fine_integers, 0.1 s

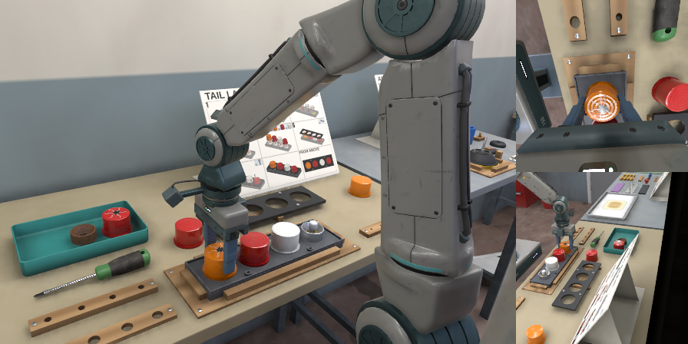R 410 74 912, 0 0 -100, 100 0 0, 57. Base. Camera -117 388 1351, 74 -55 -40, -57 -82 6
40992,7397,91215,22133,22219,-14,5707,0,0,0

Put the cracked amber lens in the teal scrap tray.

40994,7398,91761,22125,22226,-15,4712,4,-2,-2
